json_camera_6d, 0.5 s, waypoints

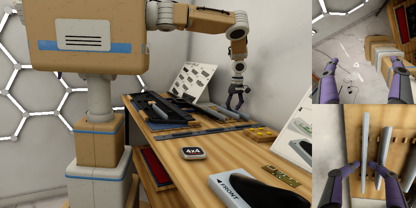R 432 31 1004, 1 96 29, -94 11 -31, 19, tips 0 -18 146, 0 17 146. L -490 -154 1051, -4 96 27, 100 5 -5, 126, tips 0 75 146, 0 -74 147. Base. Camera 328, 3 -96 -27
{"right": {"position": [0.432, 0.031, 1.004], "rotation": [0.329, 0.268, -0.905, -0.944, 0.108, -0.311], "gripper": 0.019, "thumb": [0.000, -0.018, 0.146], "index": [0.000, 0.017, 0.146]}, "left": {"position": [-0.490, -0.154, 1.051], "rotation": [0.065, -0.270, 0.961, 0.997, 0.052, -0.053], "gripper": 0.126, "thumb": [0.000, 0.075, 0.146], "index": [0.000, -0.074, 0.147]}, "base": [0.000, 0.000, 0.000]}

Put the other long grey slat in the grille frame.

{"right": {"position": [0.432, 0.031, 1.004], "rotation": [0.329, 0.269, -0.905, -0.944, 0.110, -0.310], "gripper": 0.008, "thumb": [0.000, -0.011, 0.146], "index": [0.000, 0.011, 0.147]}, "left": {"position": [-0.490, -0.154, 1.051], "rotation": [0.065, -0.269, 0.961, 0.997, 0.052, -0.052], "gripper": 0.126, "thumb": [0.000, 0.075, 0.146], "index": [0.000, -0.074, 0.147]}, "base": [0.000, 0.000, 0.000]}
